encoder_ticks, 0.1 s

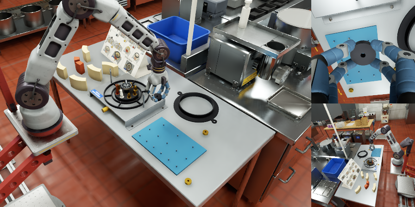R joints 28 28 106 0 47 -19, 744 -249 186, -1 0 -100, 99 -14 -1, 23, tips 20 -19 145, 18 20 145, -18 19 145, -18 -19 145. Torso joints 432. Base. Camera 31 -988 1012, 52 55 -65, 74 -67 3
2363,2366,3249,2043,2579,1829,23,20,-19,145,18,20,145,-18,19,145,-18,-19,145,432,0,0,2048

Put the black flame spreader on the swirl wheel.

2292,2331,3305,2049,2564,1731,9,19,-1,137,19,-9,132,-17,-7,134,-17,9,132,432,0,0,2048
